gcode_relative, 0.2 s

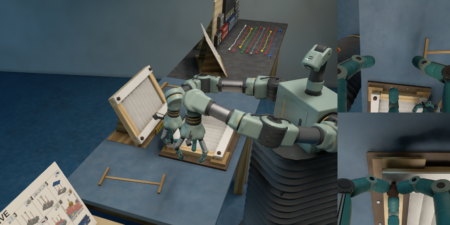R 555 -276 882, 4 -3 -100, -94 -35 -3, 14, tips 0 -16 132, 11 8 131, -13 7 132. L 586 41 1031, 0 0 -100, 100 -4 0, 68, tips 0 42 147, 37 -21 146, -36 -21 146. Base. Camera 1050 1111 1886, -28 -82 -50, -94 33 0

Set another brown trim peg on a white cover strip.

T1 G91 G1 X-0.6 Y-0.2 Z-4.6 A0.0 B0.0 C0.0 S0.3
